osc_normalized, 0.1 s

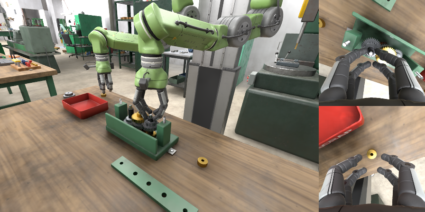R 367 -397 884, 0 0 -100, -40 -92 0, 43, tips 18 -30 147, 18 30 147, -18 21 145, -18 -21 145. L 494 29 936, 0 0 -100, 41 -91 0, 14, tips 18 13 147, 18 -17 147, -18 -9 145, -18 10 145. Base. Camera 832 311 1176, -72 -54 -44, -61 79 3

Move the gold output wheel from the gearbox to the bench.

[0.025, 0.017, 0.121, -0.002, -0.002, -0.050, 0.20, 0.000, 0.000, 0.000, 0.000, 0.000, 0.000, 0.000, 0.000, 0.000, 0.000, 0.000, 0.000, 0.000, 0.000, 0.000, 0.000, 0.000, 0.000, 1.00, 0.000, -0.012, -0.007, 0.000, 0.022, -0.014, 0.000, 0.020, -0.012, 0.000, -0.019, -0.011, 0.000, 0.000, 0.000]
